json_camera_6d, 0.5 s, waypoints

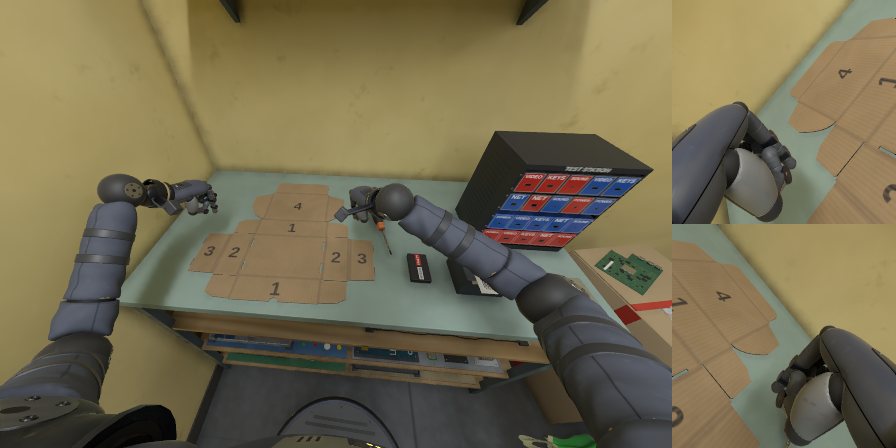R 59 -24 650, -4 52 86, -31 -82 48, 0, tips 21 44 81, 18 48 125, 6 44 74, -10 40 66, -22 39 59. L -366 -42 668, 7 52 85, -43 79 -44, 0, tips 21 -44 81, 17 -48 124, 6 -44 74, -10 -40 66, -22 -39 59. Base. Head 7 46. Camera 571, 0 -70 -72
{"right": {"position": [0.059, -0.024, 0.650], "rotation": [-0.949, 0.248, -0.195, -0.313, -0.820, 0.480], "gripper": 0.000, "thumb": [0.021, 0.044, 0.081], "index": [0.018, 0.048, 0.125], "middle": [0.006, 0.044, 0.074], "ring": [-0.010, 0.040, 0.066], "little": [-0.022, 0.039, 0.059]}, "left": {"position": [-0.366, -0.042, 0.668], "rotation": [0.901, 0.335, -0.274, -0.428, 0.787, -0.444], "gripper": 0.000, "thumb": [0.021, -0.044, 0.081], "index": [0.017, -0.048, 0.124], "middle": [0.006, -0.044, 0.074], "ring": [-0.010, -0.040, 0.066], "little": [-0.022, -0.039, 0.059]}, "base": [0.000, 0.000, 0.000], "head": [0.120, 0.800]}

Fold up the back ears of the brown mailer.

{"right": {"position": [0.059, -0.012, 0.695], "rotation": [-0.947, 0.270, -0.175, -0.322, -0.793, 0.518], "gripper": 0.000, "thumb": [0.022, 0.045, 0.080], "index": [0.017, 0.048, 0.124], "middle": [0.006, 0.044, 0.074], "ring": [-0.010, 0.040, 0.067], "little": [-0.022, 0.039, 0.059]}, "left": {"position": [-0.362, -0.030, 0.712], "rotation": [0.903, 0.350, -0.249, -0.430, 0.765, -0.481], "gripper": 0.000, "thumb": [0.021, -0.044, 0.081], "index": [0.017, -0.047, 0.125], "middle": [0.006, -0.043, 0.075], "ring": [-0.010, -0.040, 0.066], "little": [-0.022, -0.039, 0.060]}, "base": [0.000, 0.000, -0.001], "head": [0.120, 0.800]}
